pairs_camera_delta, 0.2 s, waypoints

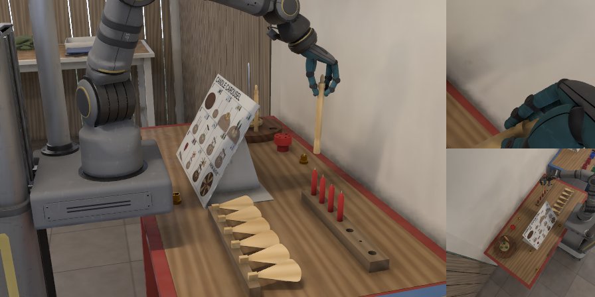R 222 -133 1175, 1 94 34, 97 -10 22, 8, tips 12 30 105, 21 49 106, 5 51 105. Base. Camera 594, -2 -94 -34

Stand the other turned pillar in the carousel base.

position x=+0 y=+0 z=+1 rotation rx=-0.1 ry=+0.0 rz=+0.0 grip=-8 thumb thumb_x=+1 thumb_y=+11 thumb_z=-3 index index_x=-2 index_y=-7 index_z=-2 middle middle_x=+0 middle_y=-6 middle_z=-2 | base forward=+0 left=+31 turn_left=+0.1
